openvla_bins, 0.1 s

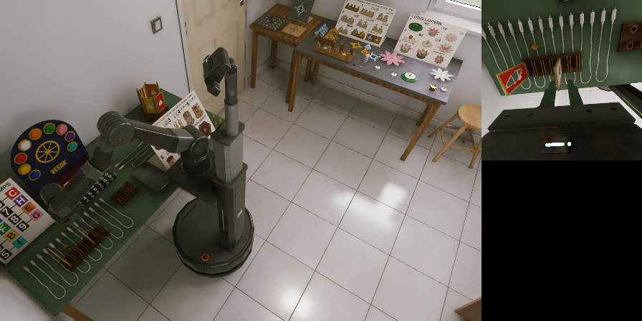R -721 273 1405, -1 62 78, 57 -64 51, 23. Base. Camera 1469, 1 -62 -78

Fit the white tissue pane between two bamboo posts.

128 130 129 128 128 128 54 128 128 128
